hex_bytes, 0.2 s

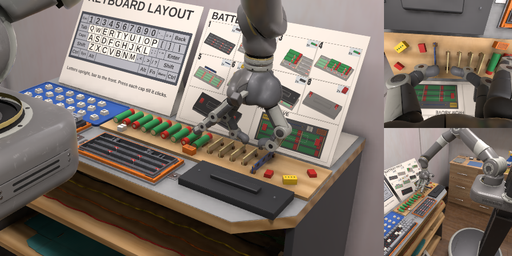R 138 539 1042, -2 100 1, -82 -2 57, 23, tips 0 -31 157, 30 121 161, 0 16 160, -30 121 161. Base. Camera 589, 1 43 90, 100 -2 0

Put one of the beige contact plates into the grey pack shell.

7FB801803800800800EF18008777FC8008008008007F4803800800800800800800
